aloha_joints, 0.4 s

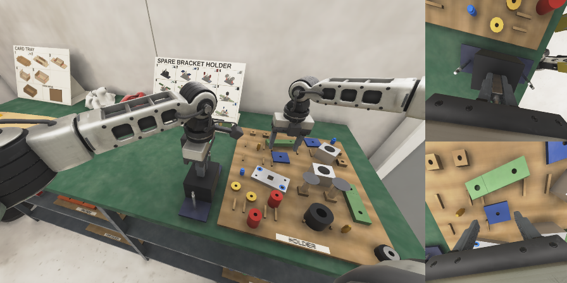R joints 102 69 -114 91 -86 77 50, 441 -412 868, -1 0 -100, -48 -88 0, 72. L joints 84 -5 -86 75 -97 93 -45, 413 -105 900, 0 0 -100, -82 57 0, 16. Torso joints 373. Base. Head -20 40. Camera 121 -29 1256, 72 -26 -65, -34 -94 0
[1.462, -0.091, -1.498, 1.311, -1.696, 1.621, -0.787, 0.14, 1.772, 1.205, -1.996, 1.593, -1.499, 1.337, 0.866, 0.65, 0.373, 0.000, 0.000, 0.000, -0.350, 0.701]

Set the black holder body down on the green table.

[1.457, -0.088, -1.502, 1.317, -1.699, 1.617, -0.780, 0.00, 1.774, 1.207, -1.996, 1.598, -1.501, 1.336, 0.867, 0.65, 0.374, 0.000, 0.000, 0.000, -0.349, 0.701]
